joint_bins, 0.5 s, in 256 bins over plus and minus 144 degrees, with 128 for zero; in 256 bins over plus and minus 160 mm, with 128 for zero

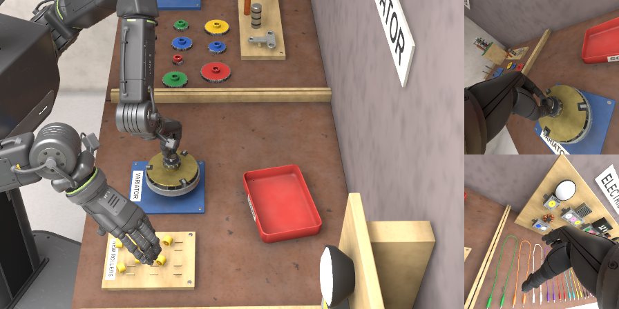R joints 140 54 -119 90 98 -72 32, 561 -308 342, 0 0 -100, 100 0 0, 81, tips 13 -10 103, 18 89 104, 3 90 105, -11 90 102, -24 88 86. L joints 136 2 -138 112 118 -77 161, 422 105 121, -1 1 -100, -11 -99 0, 7, tips 14 -26 104, 13 -52 105, 6 -38 53, -9 -36 47, -19 -35 42. Torso joints 634. Base. Camera 979 -905 1235, -27 66 -70, 92 39 1

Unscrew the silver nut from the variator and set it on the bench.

128 128 128 128 128 128 128 255 128 128 128 128 128 128 128 128 128 128 128 128 128 128 128 131 131 128 130 124 128 122 0 128 128 128 128 128 128 128 128 128 128 128 128 128 128 128 128 128 128 128
